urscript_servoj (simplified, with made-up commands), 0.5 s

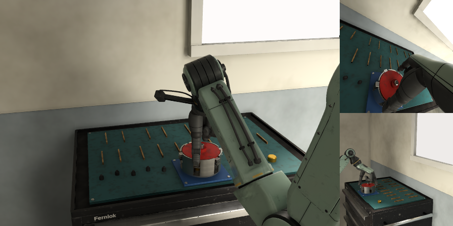R joints -10 7 127 -27 -104 34, 546 2 74, 1 0 -100, 79 -61 1, 78, tips 20 -10 148, 20 121 150, 8 52 89, -13 48 79. Torso joints 747. Base. Camera -142 362 476, 87 -34 -37, -37 -93 0
servoj([-0.1739, 0.1180, 2.2134, -0.4784, -1.8178, 0.5855])
rq_move(82)
set_thumb([0.020, -0.010, 0.148])
set_index([0.020, 0.121, 0.150])
set_middle([0.008, 0.052, 0.089])
set_ring([-0.013, 0.048, 0.079])
set_torso([0.747])
set_base([0.000, 0.000, 0.0000])

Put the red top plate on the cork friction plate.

servoj([-0.1655, 0.1374, 2.2356, -0.4794, -1.8513, 0.5602])
rq_move(86)
set_thumb([0.020, -0.008, 0.149])
set_index([0.019, 0.122, 0.150])
set_base([0.000, 0.000, -0.0002])
